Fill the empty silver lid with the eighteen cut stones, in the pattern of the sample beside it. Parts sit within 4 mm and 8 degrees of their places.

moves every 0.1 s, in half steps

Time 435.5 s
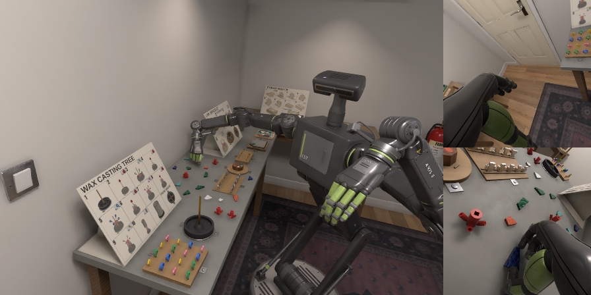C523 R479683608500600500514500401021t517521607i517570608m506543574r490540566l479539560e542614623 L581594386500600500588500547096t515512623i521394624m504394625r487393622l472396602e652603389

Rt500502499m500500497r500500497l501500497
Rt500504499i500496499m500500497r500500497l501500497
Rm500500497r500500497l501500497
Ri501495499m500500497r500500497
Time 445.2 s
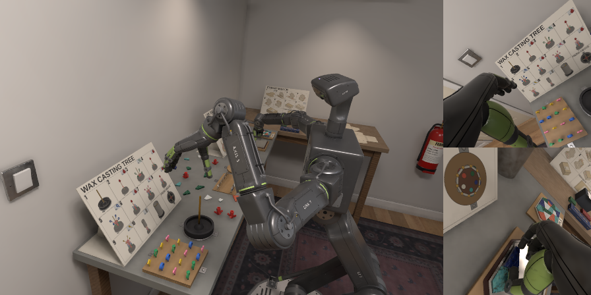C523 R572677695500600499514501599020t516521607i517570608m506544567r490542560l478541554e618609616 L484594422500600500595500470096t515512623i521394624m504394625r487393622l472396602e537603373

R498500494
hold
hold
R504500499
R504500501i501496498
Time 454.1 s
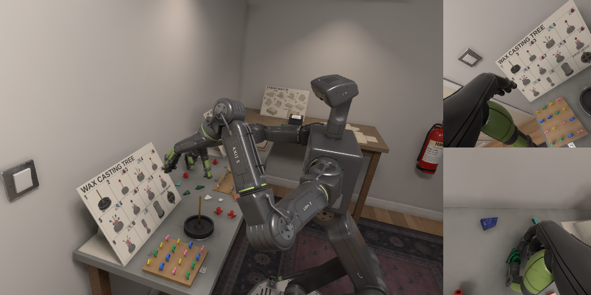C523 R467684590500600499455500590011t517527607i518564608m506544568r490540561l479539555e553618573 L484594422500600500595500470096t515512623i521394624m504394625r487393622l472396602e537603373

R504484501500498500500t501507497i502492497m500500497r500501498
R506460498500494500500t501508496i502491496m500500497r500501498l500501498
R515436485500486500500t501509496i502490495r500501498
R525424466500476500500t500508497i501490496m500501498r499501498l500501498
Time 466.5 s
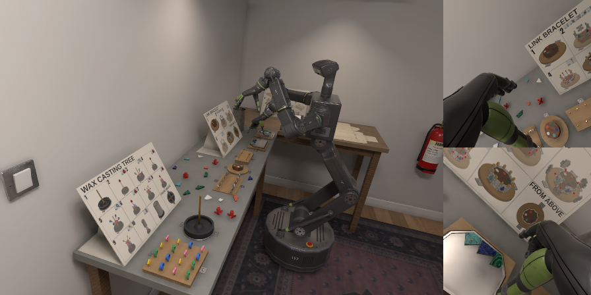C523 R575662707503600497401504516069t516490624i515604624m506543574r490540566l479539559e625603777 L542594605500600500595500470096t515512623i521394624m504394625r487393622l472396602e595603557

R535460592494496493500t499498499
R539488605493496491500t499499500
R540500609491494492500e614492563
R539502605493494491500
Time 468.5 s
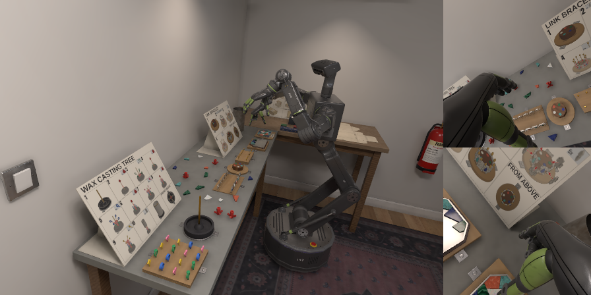C523 R577657733516598491402515492070t515488623i515603625m506543574r490540566l479539559e650602796 L554594584500600500599500486096t515512623i521394624m504394625r487393622l472396602e611603546

B499503570
B499503572
B499502571
B500502568
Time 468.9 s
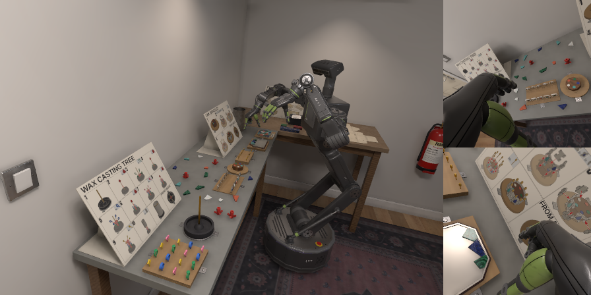C523 R565657708518598495406515470070t515488623i515603625m506543574r490540566l479539559e622602787 L575594558500600500600500508096t515512623i521394624m504394625r487393622l472396602e639603534

B500502562
B500502553
B499502542
B499501530
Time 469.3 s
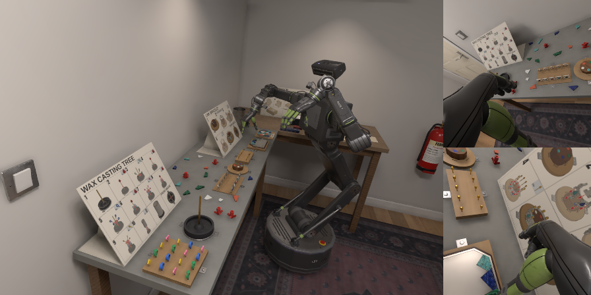C523 R560657691518598498411516456070t515488623i515603625m506543574r490540566l479539559e602602775 L592594543500600500597500523096t515512623i521394624m504394625r487393622l472396602e661603529

B500501516
hold
hold
hold
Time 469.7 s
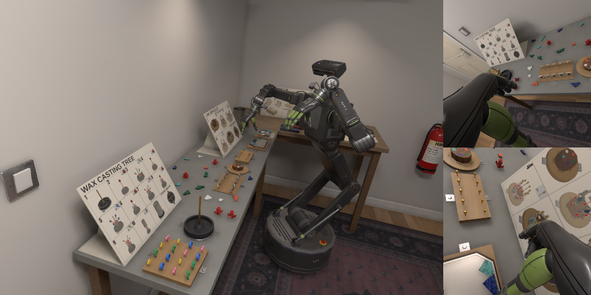C523 R559657689518598498412515455070t515488623i515603625m506543574r490540566l479539559e599602773 L594594542500600500597500525096t515512623i521394624m504394625r487393622l472396602e665603529

hold
hold
R503486510501498502500
R502470520501496502500
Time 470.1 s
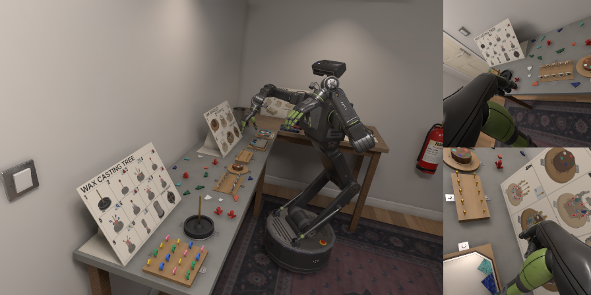C523 R559654690518598498412515454070t515488623i515603625m506543574r490540566l479539559e600601774 L594594542500600500597500525096t515512623i521394624m504394625r487393622l472396602e665603529

R499464546501490502500
R498462573501484502500
R498462594501476498500
R495458606504470491500
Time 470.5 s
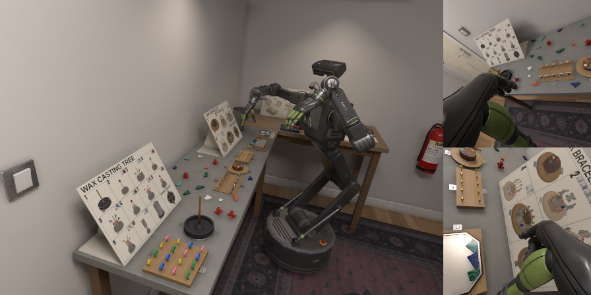C523 R558645707519598502420516442070t515488623i515603625m506543574r490540566l479539559e611601782 L594594542500600500597500525096t515512623i521394624m504394625r487393622l472396602e665603529

R491456607504470486500
R486454604503470482500
R479456606503478482500
R473464608504488484500
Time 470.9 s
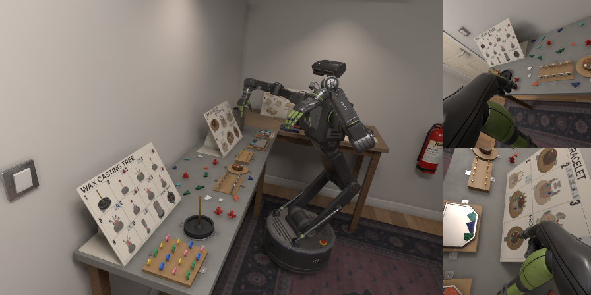C523 R554635731529595508434526429070t515488623i515603625m506543574r490540566l479539559e617600785 L594594542500600500597500525096t515512623i521394624m504394625r487393622l472396602e665603529

R465474608503500489500
R458484608501512496500
R452494609500520500500e492490494
R451502610499524502500e490490495
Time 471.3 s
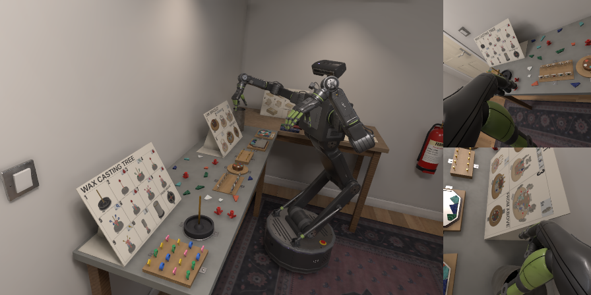C523 R545632755533594504428527436070t515488623i515603625m506543574r490540566l479539559e616600784 L594594542500600500597500525096t515512623i521394624m504394625r487393622l472396602e665603529

R452510609500526506500e490494495
R458522608500526508500
R466532607501518510500
R477542607501510512500
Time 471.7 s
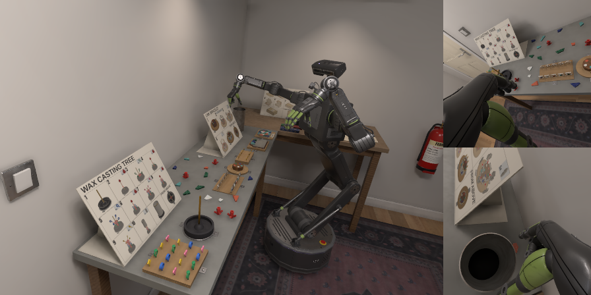C523 R536637778527596497418521447070t515488623i515603625m506543574r490540566l479539559e614599783 L594594542500600500597500525096t515512623i521394624m504394625r487393622l472396602e665603529

R492554602503500512500
R504566594503490512500
R511572574505486509500
R512570551504486507500
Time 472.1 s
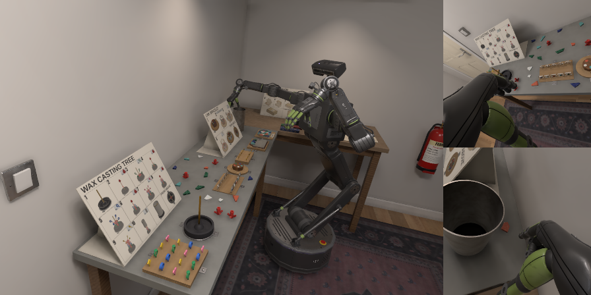C523 R536651797520598500420516442070t515488623i515603625m506543574r490540566l479539559e611602782 L594594543500600500597500525096t515512623i521394624m504394625r487393622l472396602e665603529

R509558524504490505500
R505542509
R502522501
hold
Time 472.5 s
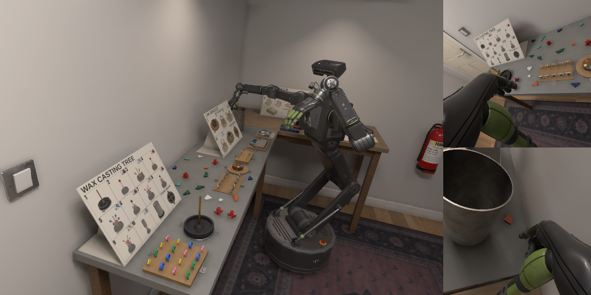C523 R537659800519598501422516440070t515488623i515603625m506543574r490540566l479539559e610605781 L594594543500600500597500525096t515512623i521394624m504394625r487393622l472396602e665603529

hold
R504500499
hold
R501502498
R494502487
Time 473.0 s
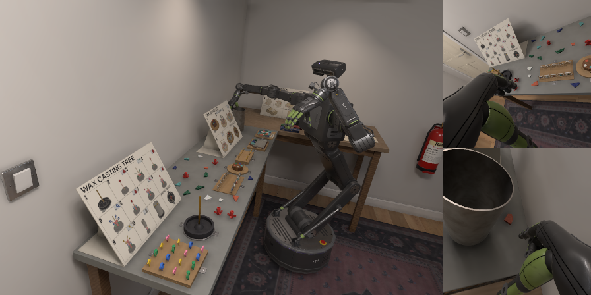C523 R537659799519598501422516440070t515488623i515603625m506543574r490540566l479539559e610605781 L594594543500600500597500525096t515512623i521394624m504394625r487393622l472396602e665603529

R486500473500498500500
R477498457500496500500
R471502442
R467518435500496500500e483498490
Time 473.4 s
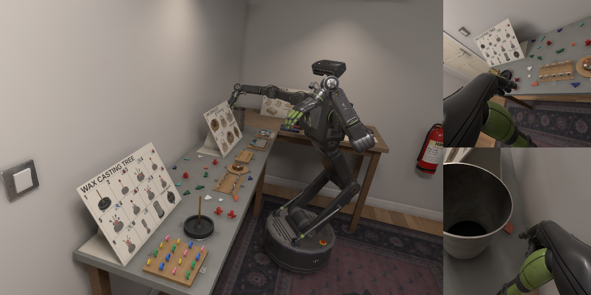C523 R532659791519598502423516438070t515488623i515603625m506543574r490540566l479539559e608606780 L594594543500600500597500525096t515512623i521394624m504394625r487393622l472396602e665603529

R468536440e479502485
R478550460500496500500e483510484
R493558483
R499550496499498502500
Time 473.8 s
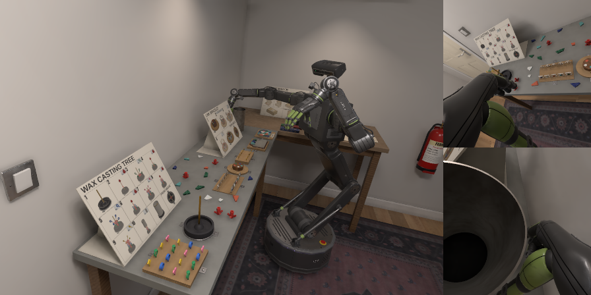C523 R527669782519598502425516436070t515488623i515603625m506543574r490540566l479539559e604608777 L594594542500600500597500525096t515512623i521394624m504394625r487393622l472396602e665603529

R502536499
R502518499
hold
hold
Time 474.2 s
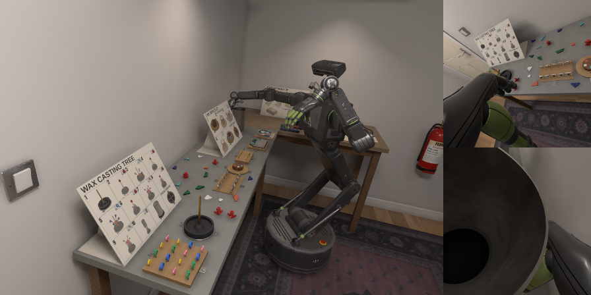C523 R527674782518598502425515436070t515488623i515603625m506543574r490540566l479539559e604610776 L594594542500600500597500525096t515512623i521394624m504394625r487393622l472396602e665603529

hold
hold
R501500498
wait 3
R504502499
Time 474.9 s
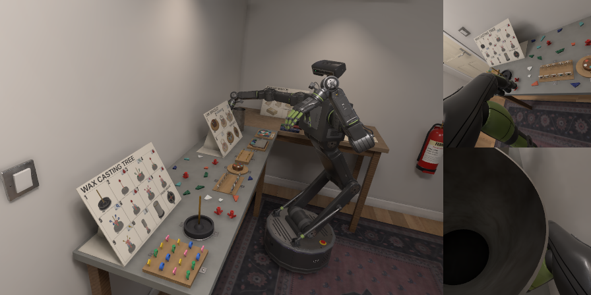C523 R527674781518598502425515436070t515488623i515603625m506543574r490540566l479539559e604610776 L594594542500600500597500525096t515512623i521394624m504394625r487393622l472396602e665603529

R504508499
R502510499
R500510500
R502510499
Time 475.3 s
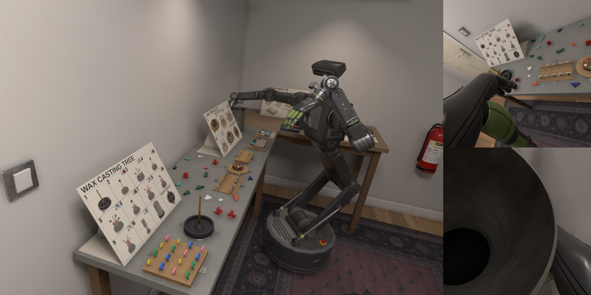C523 R527676781518598502425515436070t515488623i515603625m506543574r490540566l479539559e603611776 L594594542500600500597500525096t515512623i521394624m504394625r487393622l472396602e665603529

R502512499
R502512499
R502510499
R502510499
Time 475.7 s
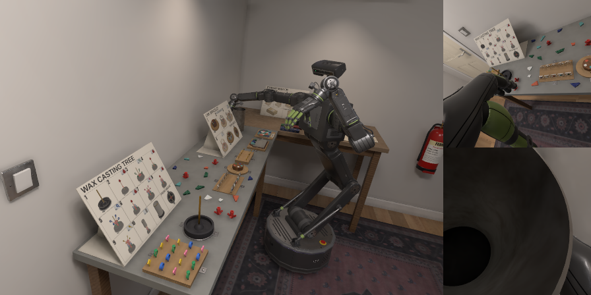C523 R527678781518598502425515436070t515488623i515603625m506543574r490540566l479539559e603612776 L594594542500600500597500525096t515512623i521394624m504394625r487393622l472396602e665603529

R502500499
Ri500504499
Ri500505498
Ri500503499
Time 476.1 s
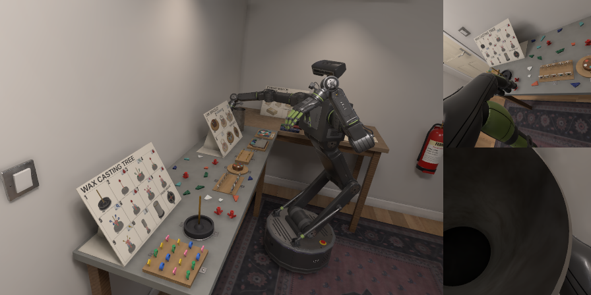C523 R527677781518598502425515436072t515488623i515606623m506543574r490540566l479539559e603612776 L594594542500600500597500525096t515512623i521394624m504394625r487393622l472396602e665603529

Ri500501500
Ri500499500
hold
R502502499502500499500
R502506499
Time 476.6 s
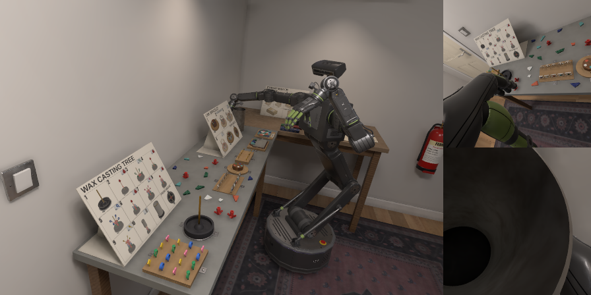C523 R527677781518598502425515436072t515488623i515606623m506543574r490540566l479539559e603612776 L594594543500600500597500525096t515512623i521394624m504394625r487393622l472396602e665603529

R504506501
R508506506
R512504513i500499501
R518502520501500498500
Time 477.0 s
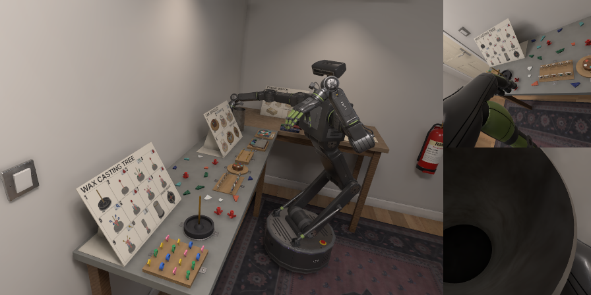C523 R528678782518598502425515436073t515488623i515608623m506543574r490540566l479539559e604612776 L594594542500600500597500525096t515512623i521394624m504394625r487393622l472396602e665603529

R521502523i500496501
R524502524
R522502525i500496501
R521502523i500496501
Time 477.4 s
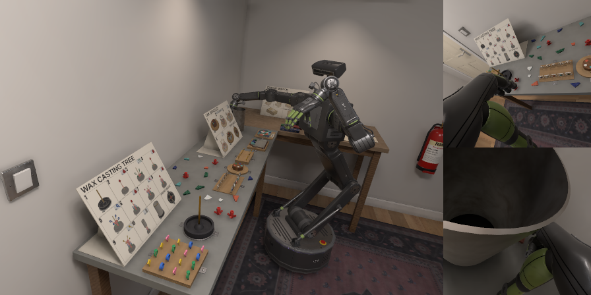C523 R532678788519598502425516436072t515488623i515607623m506543574r490540566l479539559e607611778 L594594542500600500597500525096t515512623i521394624m504394625r487393622l472396602e665603529

R521500523
R521500523i500495502
R521502521i500495502
R521500523i500494502
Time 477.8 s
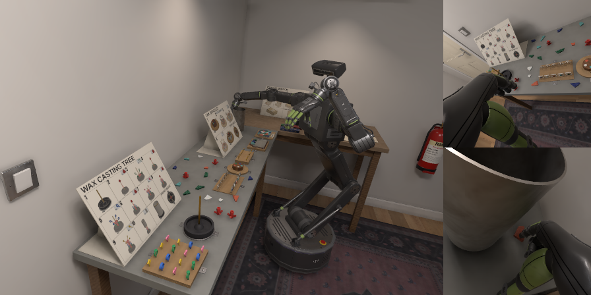C523 R536677792519598502425516436070t515488623i515604624m506543574r490540566l479539559e609611780 L594594542500600500597500525096t515512623i521394624m504394625r487393622l472396602e664603529

R521500523i500493502
R519502522
R519500522i500504499
R521500523i500508498
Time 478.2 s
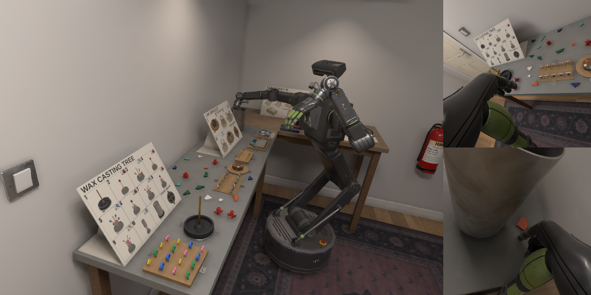C523 R540677798519598503425516436068t515488623i515598626m506543574r490540566l479539559e612611782 L594594543500600500597500525096t515512623i521394624m504394625r487393622l472396602e664603529

R523502522
R521504521
R521504521
R521504521
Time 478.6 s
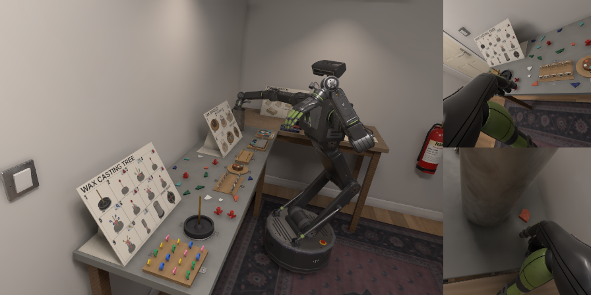C523 R545678803519598503425516436071t515488623i515605624m506543574r490540566l479539559e613611783 L594594543500600500597500525096t515512623i521394624m504394625r487393622l472396602e664603529

R517502516
hold
hold
R501498498
